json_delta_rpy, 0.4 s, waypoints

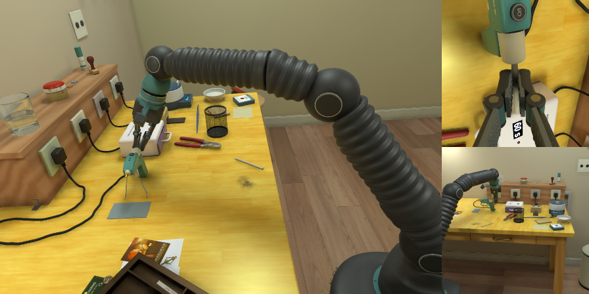R 736 250 89, 31 29 -90, 71 56 42, 5. Camera 95 628 489, 58 -63 -52, -77 -63 -8

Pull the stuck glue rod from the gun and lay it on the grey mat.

{"arm": {"position": {"x": 4.5, "y": -6.1, "z": 2.9}, "rotation": {"roll": -3.3, "pitch": -2.5, "yaw": 0.1}, "grip": 0.00}}
